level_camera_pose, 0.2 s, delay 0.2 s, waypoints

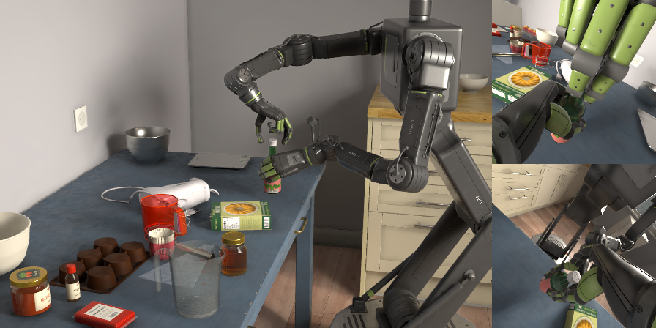R 79 554 2056, 1 100 0, 100 -1 -5, 55, tips 15 12 124, 24 82 125, 7 82 125, -10 40 66, -22 40 59. L 64 650 2065, -54 54 65, 80 7 60, 30, tips 19 -19 124, 22 -60 125, 4 -67 125, -13 -70 121, -28 -65 109. Camera 753, 0 29 96, 100 1 0
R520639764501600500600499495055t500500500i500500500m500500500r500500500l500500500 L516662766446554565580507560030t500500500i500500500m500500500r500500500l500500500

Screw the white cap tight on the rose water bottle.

R520638764501600500600499494055m500499500 L516662766446554565579507561015t504456484i498518494m500512496r501505499l501503500
